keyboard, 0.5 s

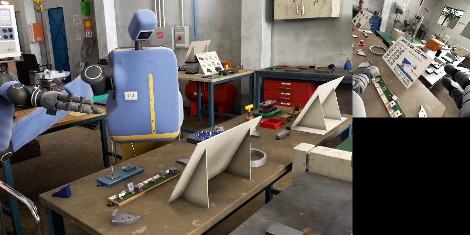R -313 268 1190, 97 22 -4, 3 -34 -94, 131, tips 0 -78 176, 15 75 178, -15 75 178. Base. Camera 1460, -1 25 97, 100 4 0

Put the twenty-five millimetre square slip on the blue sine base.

> d63 f80 w25 k15 q8 j23 x34 thumb 0 12 1 index 0 -19 0 middle 0 -19 0
